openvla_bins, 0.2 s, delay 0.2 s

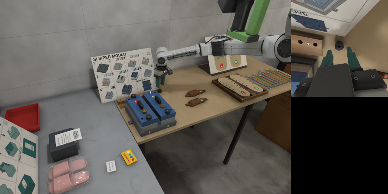R 102 -87 1294, -1 81 58, 67 -43 61, 40. Base. Camera 717, 1 -81 -58

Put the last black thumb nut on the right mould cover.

128 139 136 128 128 128 108 128 128 128
